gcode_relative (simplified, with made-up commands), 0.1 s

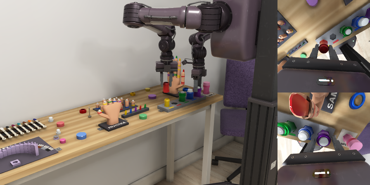R 366 -117 823, -1 0 -100, 36 -93 0, 58. L 390 121 892, 0 0 -100, -64 -77 0, 34. Base. Camera -686 1259 1364, 71 -63 -31, -66 -75 -1

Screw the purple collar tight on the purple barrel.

T1 G91 G1 X0.4 Y-0.4 Z8.9 A0.0 B-0.2 C0.0 S62.5
T2 G91 G1 X-3.7 Y-8.1 Z-5.2 A0.0 B0.0 C0.0 S29.9
